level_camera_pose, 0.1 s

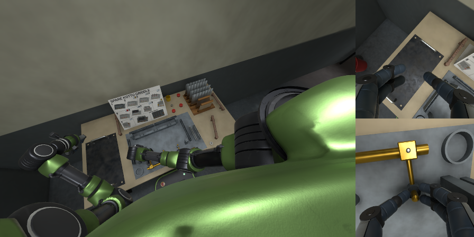R -226 956 176, -13 99 -4, -92 -14 -36, 15, tips 0 -16 145, 12 15 147, -12 15 146. L -554 647 186, -40 90 18, 53 7 85, 30, tips 0 24 146, 12 -23 147, -12 -23 147. Base. Camera 1003, 0 88 48, 100 0 0
R443739294487599496408486464015t500500500i500500500m500500500 L361662297460590518553507585030t500500500i500500500m500500500 B500500500

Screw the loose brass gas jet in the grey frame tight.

R444739294498600497441497419014t500501500i500499500 L361662297460590518553506585030i500500499m500500499
